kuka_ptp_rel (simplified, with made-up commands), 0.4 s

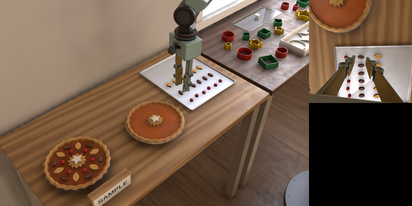R joints 62 48 97 1 35 -52, 423 -719 61, 1 1 -100, -18 -98 -1, 43. Torso joints 155. Camera 1292 67 998, -49 -55 -67, -74 67 -1

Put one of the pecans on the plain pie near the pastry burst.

PTP_REL {A1 0.04, A2 0.18, A3 0.00, A4 -0.06, A5 -0.16, A6 -0.55}
